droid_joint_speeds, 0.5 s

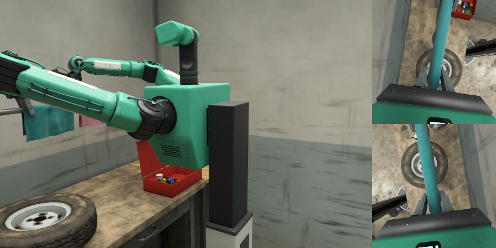R joints 113 2 -95 67 -59 77 -26, 619 150 506, 0 34 -94, 100 0 0, 33. L joints 128 52 -117 85 -51 86 -61, 620 331 511, 1 -34 -94, -100 -1 -1, 34. Torso joints 829. Base. Camera -548 971 656, 53 -83 -17, -84 -54 -2

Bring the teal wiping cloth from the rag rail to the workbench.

[0.00, 0.00, 0.00, -0.01, 0.00, 0.01, 0.00, 0.75, 0.00, 0.00, 0.00, 0.00, 0.01, 0.00, 0.00, 0.75, 0.000, 0.000, 0.000, 0.000]
